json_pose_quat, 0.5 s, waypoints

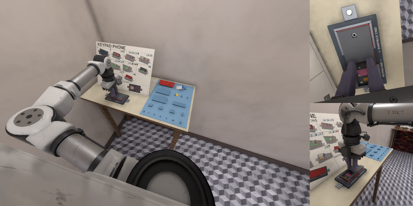R 649 407 41, 0 0 -100, -100 8 0, 19. Camera 244 20 530, 62 17 -77, 27 -96 0
{"arm": {"position": [0.649, 0.407, 0.041], "rotation": [0.002, -0.678, 0.735, 0.001], "gripper": 0.019}}

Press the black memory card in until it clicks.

{"arm": {"position": [0.650, 0.419, 0.040], "rotation": [0.001, -0.678, 0.735, 0.001]}}
